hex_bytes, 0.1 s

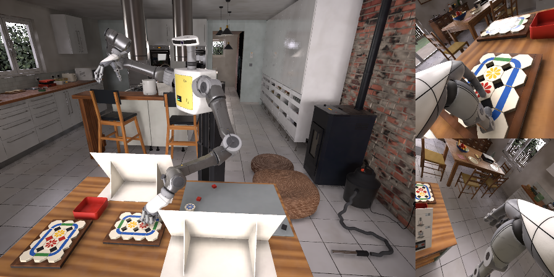R -572 165 1334, 0 100 0, -80 0 -60, 104, tips 9 -10 133, 25 112 135, 7 113 135, -11 113 131. L -256 729 808, -17 98 12, 69 3 73, 11, tips 16 -31 123, 18 -70 124, 7 -48 73, -11 -45 65. Base. Camera 1609, 0 37 93, 100 -1 0

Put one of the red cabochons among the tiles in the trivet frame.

800800800800800800000800800800800800800800800800800800800800800800800800800E0780080080080080080080080781E800806818800800800
